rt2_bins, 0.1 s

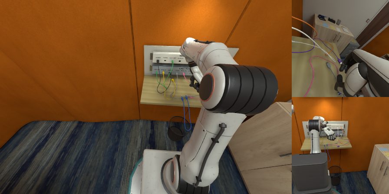R 534 -164 946, 6 -3 -100, -64 -76 -1, 4, tips 24 48 155, 26 85 157, 8 62 106, -14 57 94, -30 55 84. Base. Camera 20 161 1418, 67 4 -74, 7 -100 0

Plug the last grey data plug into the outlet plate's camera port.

0 128 122 119 126 131 122 249 128 128 128 128 128 128 128 128 128 128 128 128 128 128 128 128 128 128
